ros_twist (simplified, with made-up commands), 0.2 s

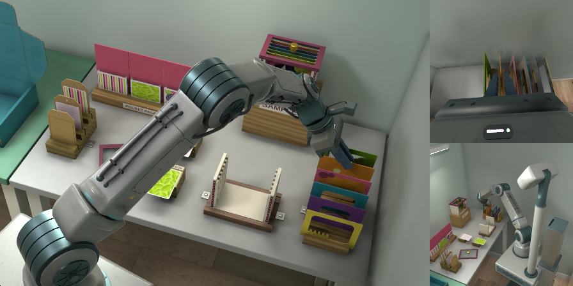R 666 -347 167, 13 -65 -75, -98 -21 1, 13. Camera -337 -466 1158, 64 30 -71, 48 -87 7

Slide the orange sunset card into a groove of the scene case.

twist: {linear: {x: 0.000, y: -0.002, z: -0.026}, angular: {x: 0.00, y: 0.00, z: 0.00}}
gripper: {position: 0.013}
